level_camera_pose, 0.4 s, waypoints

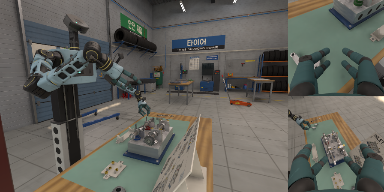R -76 63 707, 57 63 53, 69 0 -73, 112, tips 19 -66 131, 19 66 131, -19 29 131, -19 -29 131. L 14 381 1269, 34 70 -62, -87 -1 -49, 29, tips 19 23 131, 19 -23 131, -19 -23 131, -19 22 131. Base. Camera 463, 0 17 99, 100 1 0
R481516427557563553569500427112t500500500i500500500m500500500r500500500 L503595567534570438413499451029t500500500i500500500m500500500r500500500 B500500500

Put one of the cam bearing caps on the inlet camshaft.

R481516427557563553569500427111 L520595572544571445422500437030t500501500i500499500r500501500
